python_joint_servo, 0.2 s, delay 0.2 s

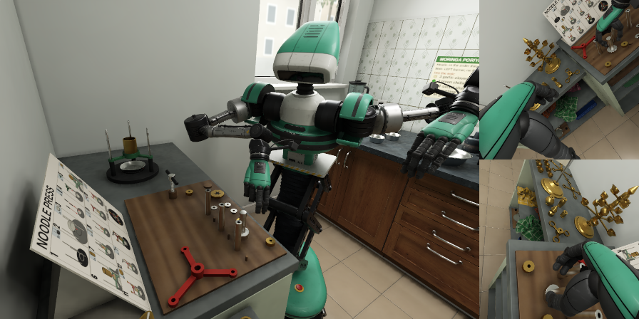R joints 79 28 -77 117 46 -80 56, 441 55 124, 0 0 -100, 87 50 0, 35, tips 15 22 124, 24 72 125, 6 72 125, -10 40 67, -22 39 60. L joints 79 123 -48 121 128 -72 -25, 322 411 321, 1 0 -100, -87 50 -1, 96, tips 15 12 123, 21 -106 124, 4 -106 125, -13 -107 122, -28 -104 102. Torso joints 230. Base. Camera 1003 339 539, -77 -51 -39, -57 82 5
right.servo_j([1.379, 0.484, -1.349, 2.047, 0.800, -1.391, 0.981])
right.gripper.move(0.035)
right.move_thumb(0.015, 0.022, 0.124)
right.move_index(0.024, 0.072, 0.125)
right.move_middle(0.006, 0.072, 0.125)
right.move_ring(-0.010, 0.040, 0.067)
right.move_little(-0.022, 0.039, 0.060)
left.servo_j([1.380, 2.142, -0.831, 2.111, 2.238, -1.260, -0.432])
left.gripper.move(0.096)
left.move_thumb(0.015, 0.012, 0.123)
left.move_index(0.021, -0.106, 0.124)
left.move_middle(0.004, -0.106, 0.125)
left.move_ring(-0.013, -0.107, 0.122)
left.move_little(-0.028, -0.104, 0.102)
torso.move(0.230)
base.move(0.000, 0.000, 0.000)

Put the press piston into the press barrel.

right.servo_j([1.396, 0.516, -1.312, 2.037, 0.820, -1.430, 1.005])
right.move_index(0.024, 0.071, 0.126)
right.move_little(-0.021, 0.039, 0.060)
left.servo_j([1.380, 2.142, -0.830, 2.111, 2.237, -1.260, -0.431])
